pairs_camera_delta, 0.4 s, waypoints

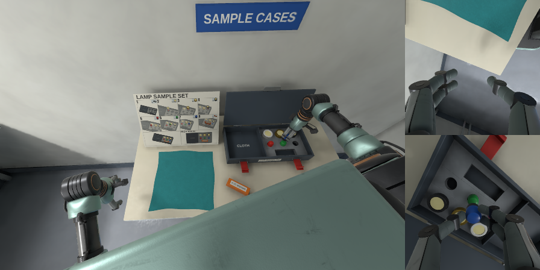R 444 0 828, 0 54 84, -74 57 -37, 22, tips 0 -20 145, 12 18 146, -12 20 147. L -346 239 657, -5 41 91, 34 86 -37, 53, tips 0 36 146, 12 -35 146, -12 -35 146. Base. Head -20 57. Camera 808, 0 -54 -84

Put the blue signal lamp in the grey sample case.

R: position x=+75 y=+14 z=+16 rotation rx=-0.1 ry=-2.5 rz=-4.6 grip=-15 thumb thumb_x=+0 thumb_y=+9 thumb_z=-3 index index_x=+0 index_y=-6 index_z=-2 middle middle_x=+0 middle_y=-9 middle_z=-2 | L: position x=+0 y=+0 z=+0 rotation rx=+0.0 ry=+0.0 rz=+0.0 grip=+1 thumb thumb_x=+0 thumb_y=+0 thumb_z=+0 index index_x=+0 index_y=+0 index_z=+0 middle middle_x=+0 middle_y=+0 middle_z=+0 | base forward=+0 left=+0 turn_left=+0.0
